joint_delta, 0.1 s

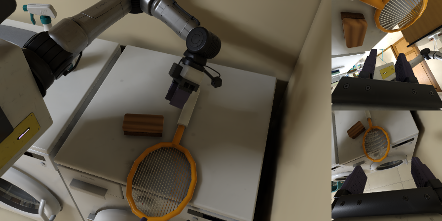R joints 73 26 -51 94 -74 80 -23, 528 -18 252, -13 76 -63, 99 4 -16, 94. L joints -35 89 35 119 132 -78 59, 347 362 163, -12 -69 -71, 61 -62 50, 40. Torso joints 280. Base. Camera 624 -182 846, -32 56 -77, 87 49 0

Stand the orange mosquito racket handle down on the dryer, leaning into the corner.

L480572477493518508409500 B500500500
